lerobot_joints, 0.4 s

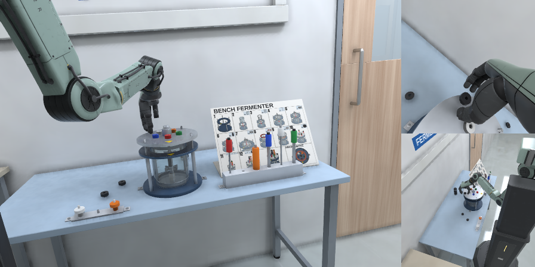R joints -57 13 93 23 -77 -38, 301 514 224, 0 1 -100, -11 99 1, 50, tips 19 21 149, 30 90 150, 8 91 150, -13 49 79. Torso joints 824. Base. Camera 321 -535 439, 17 95 -24, 98 -20 -8
{"j1.pos": -57.1, "j2.pos": 13.2, "j3.pos": 93.5, "j4.pos": 23.2, "j5.pos": -77.0, "j6.pos": -38.5, "grip.pos": 44, "thumb_x.pos": 19.0, "thumb_y.pos": 21.3, "thumb_z.pos": 149.0, "index_x.pos": 30.3, "index_y.pos": 90.5, "index_z.pos": 150.4, "middle_x.pos": 8.2, "middle_y.pos": 90.5, "middle_z.pos": 149.9, "ring_x.pos": -13.3, "ring_y.pos": 48.8, "ring_z.pos": 79.3, "t1.pos": 824.3, "forward.pos": 0.0, "left.pos": 0.0, "turn_left.pos": 0.0}

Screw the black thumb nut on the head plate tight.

{"j1.pos": -61.5, "j2.pos": 15.8, "j3.pos": 89.6, "j4.pos": 20.7, "j5.pos": -74.7, "j6.pos": -34.9, "grip.pos": 44, "thumb_x.pos": 19.1, "thumb_y.pos": 21.8, "thumb_z.pos": 149.0, "index_x.pos": 30.4, "index_y.pos": 90.4, "index_z.pos": 150.3, "middle_x.pos": 8.2, "middle_y.pos": 90.1, "middle_z.pos": 149.9, "ring_x.pos": -13.3, "ring_y.pos": 48.8, "ring_z.pos": 79.5, "t1.pos": 824.3, "forward.pos": -0.1, "left.pos": 0.0, "turn_left.pos": 0.0}
